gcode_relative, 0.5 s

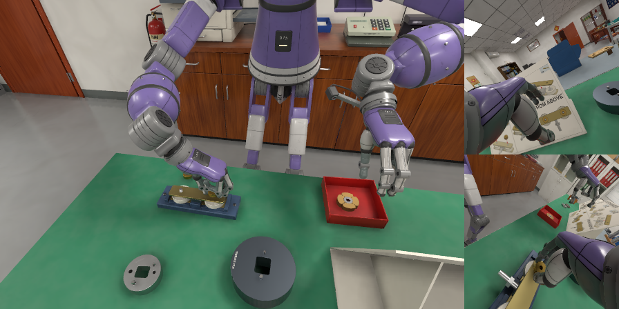R 522 -122 64, 0 -2 -100, -13 99 -2, 19, tips 15 30 124, 25 63 126, 6 65 125, -10 40 61. L 530 217 172, 42 2 -91, -88 -22 -41, 66, tips 15 -6 124, 24 -87 126, 6 -87 125, -10 -40 66. Base. Camera 912 40 534, -74 -20 -65, -22 97 -5

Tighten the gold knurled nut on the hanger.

T1 G91 G1 X0.1 Y0.3 Z0.2 A0.1 B-0.2 C-57.7 S4.0
T1 M100 (ring) 0.0 1.0 -3.5
T2 G91 G1 X0.0 Y0.0 Z0.0 A0.0 B0.0 C0.0 S66.1
